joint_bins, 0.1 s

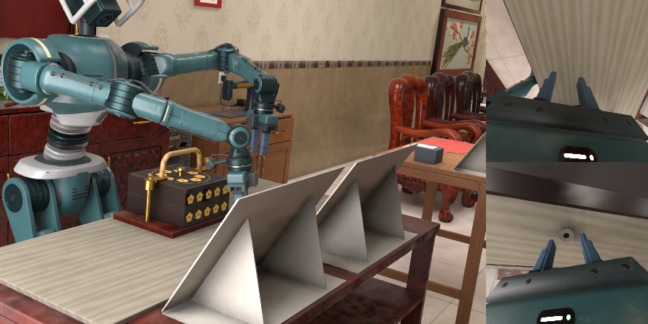R joints 85 -9 -109 37 -81 67 24, 599 44 899, 14 7 -99, -37 93 1, 46. L joints 117 67 -124 104 99 -79 100, 433 364 1001, -1 -1 -100, 92 -38 0, 40. Torso joints 435. Base. Camera 1483 -1350 1406, -53 82 -22, 83 56 9

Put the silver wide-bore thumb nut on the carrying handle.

124 125 128 122 128 126 125 107 128 128 128 128 128 128 128 93 128 128 128 128
